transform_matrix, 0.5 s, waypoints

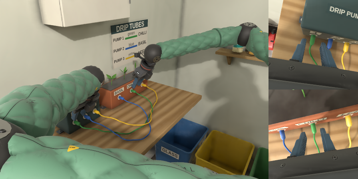R 876 -161 94, 47 2 -88, 5 -100 0, 34. L 862 218 95, 48 2 -87, 5 -100 1, 34. Base. Camera 236 611 541, 58 -69 -43, -76 -65 0
right matrix: 0.883 0.046 0.468 0.876 0.040 -0.999 0.024 -0.161 0.468 -0.003 -0.884 0.094; gripper: 0.034
left matrix: 0.874 0.046 0.485 0.862 0.043 -0.999 0.016 0.218 0.485 0.007 -0.875 0.095; gripper: 0.034
base: 0.000 0.000 0.000

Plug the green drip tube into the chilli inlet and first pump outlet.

right matrix: 0.876 0.047 0.479 0.834 0.040 -0.999 0.024 -0.163 0.480 -0.002 -0.877 0.163; gripper: 0.069
left matrix: 0.875 0.046 0.483 0.820 0.043 -0.999 0.017 0.217 0.483 0.006 -0.876 0.164; gripper: 0.069
